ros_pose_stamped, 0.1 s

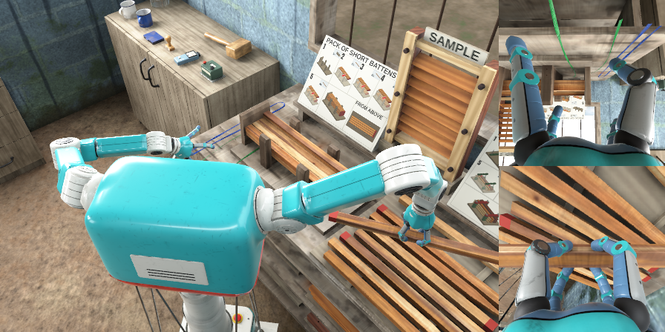R 166 -645 968, 0 0 -100, -84 -54 -1, 40, tips 0 -27 122, 27 0 122, 0 27 122, -27 0 122. L 496 94 933, 56 -53 -64, 16 82 -54, 100, tips 0 57 123, 90 0 114, 0 -57 123, -90 0 114. Base. Camera -686 -356 2093, 69 16 -71, 16 -98 -6
right_pose: {position: {x: 0.1659, y: -0.6445, z: 0.9676}, orientation: {x: -0.878, y: 0.479, z: -0.002, w: 0.002}}
right_gripper: {position: 0.0403}
right_thumb: {thumb_x: 0.0000, thumb_y: -0.0268, thumb_z: 0.1219}
right_index: {index_x: 0.0268, index_y: 0.0000, index_z: 0.1221}
right_middle: {middle_x: 0.0000, middle_y: 0.0268, middle_z: 0.1223}
right_ring: {ring_x: -0.0272, ring_y: 0.0000, ring_z: 0.1220}
left_pose: {position: {x: 0.4959, y: 0.0940, z: 0.9327}, orientation: {x: -0.010, y: 0.905, z: -0.296, w: 0.306}}
left_gripper: {position: 0.1002}
left_thumb: {thumb_x: 0.0000, thumb_y: 0.0570, thumb_z: 0.1229}
left_index: {index_x: 0.0900, index_y: 0.0000, index_z: 0.1138}
left_middle: {middle_x: 0.0000, middle_y: -0.0566, middle_z: 0.1232}
left_ring: {ring_x: -0.0896, ring_y: 0.0000, ring_z: 0.1142}
base: {forward: 0.0000, left: 0.0000, turn_left: 0.000}

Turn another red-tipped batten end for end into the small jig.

right_pose: {position: {x: 0.1568, y: -0.6218, z: 0.9775}, orientation: {x: -0.930, y: 0.369, z: -0.001, w: 0.002}}
right_gripper: {position: 0.0258}
right_thumb: {thumb_x: 0.0000, thumb_y: -0.0169, thumb_z: 0.1176}
right_index: {index_x: 0.0108, index_y: -0.0010, index_z: 0.1151}
right_middle: {middle_x: 0.0000, middle_y: 0.0106, middle_z: 0.1159}
right_ring: {ring_x: -0.0122, ring_y: -0.0010, ring_z: 0.1160}
left_pose: {position: {x: 0.4957, y: 0.0944, z: 0.9329}, orientation: {x: -0.010, y: 0.905, z: -0.297, w: 0.306}}
left_gripper: {position: 0.0998}
left_thumb: {thumb_x: 0.0000, thumb_y: 0.0565, thumb_z: 0.1227}
left_index: {index_x: 0.0940, index_y: 0.0000, index_z: 0.1102}
left_middle: {middle_x: 0.0000, middle_y: -0.0563, middle_z: 0.1230}
left_ring: {ring_x: -0.0932, ring_y: 0.0000, ring_z: 0.1113}
base: {forward: 0.0000, left: -0.0002, turn_left: 0.000}
